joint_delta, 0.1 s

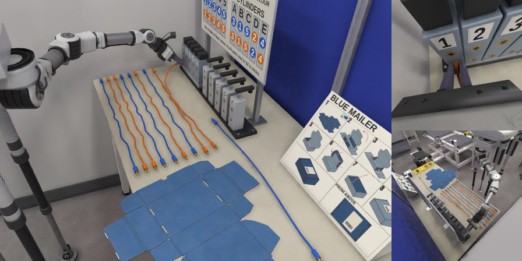R joints -72 87 100 56 72 36 22, 875 472 65, 71 4 -70, 6 -100 0, 14. Torso joints 649. Base. Camera 447 -968 847, 26 73 -63, 94 -33 0

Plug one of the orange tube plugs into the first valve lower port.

R499501498501497505500515 B500500500
